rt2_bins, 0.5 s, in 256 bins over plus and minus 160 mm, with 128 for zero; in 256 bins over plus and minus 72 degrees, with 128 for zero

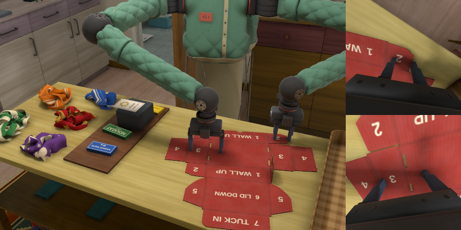R 765 43 15, 0 0 -100, -2 100 0, 99. L 652 320 18, 0 -5 -100, -3 100 -5, 42. Base. Camera 1838 183 825, -83 -20 -52, -21 98 -4

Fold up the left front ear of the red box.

0 128 128 128 128 128 128 26 128 110 158 128 128 128 162 128 128 128
